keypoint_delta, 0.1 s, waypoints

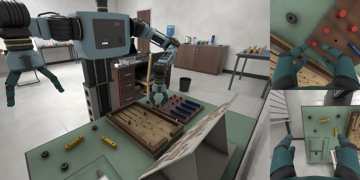R -316 177 383, 0 100 0, 74 0 67, 112, tips 19 -66 131, 19 66 131, -19 66 131, -19 -66 131. L 137 419 728, 0 100 -1, 99 0 -13, 36, tips 19 26 131, 19 -26 131, -19 -26 131, -19 26 131. Base. Camera 1256, -1 41 91, 100 2 0

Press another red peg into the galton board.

R500500500500500500500500500i500500500r500500500 L499511500493500501509500499t500495500i500504500m500504500r500495500 B501500500
